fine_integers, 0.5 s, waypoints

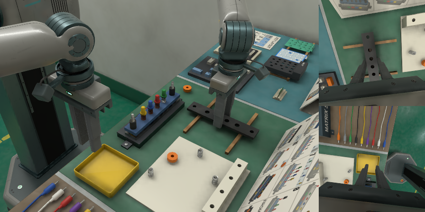R 498 -241 112, 0 0 -100, -100 4 0, 28. L 678 98 23, -1 0 -100, -4 -100 0, 41. Base. Camera 904 -568 622, -43 65 -63, 83 56 0
49806,-24052,11216,-21714,22674,42,2768,67817,9793,2301,-31376,674,104,4066,0,0,0

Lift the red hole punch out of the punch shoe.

49797,-24065,11221,-21713,22671,44,2768,67867,9801,2236,-31439,680,30,5570,-15,3,1
